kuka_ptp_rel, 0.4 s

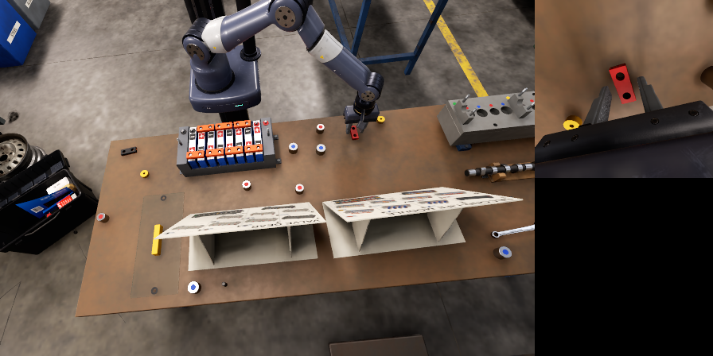R joints -64 66 57 0 57 65, 320 528 874, 0 0 -100, -3 -100 0, 42. Torso joints 578. Base. Camera 925 194 1756, -44 -2 -90, 8 99 -7

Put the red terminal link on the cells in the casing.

PTP_REL {A1 -0.01, A2 0.87, A3 -0.14, A4 0.01, A5 -0.74, A6 0.00}
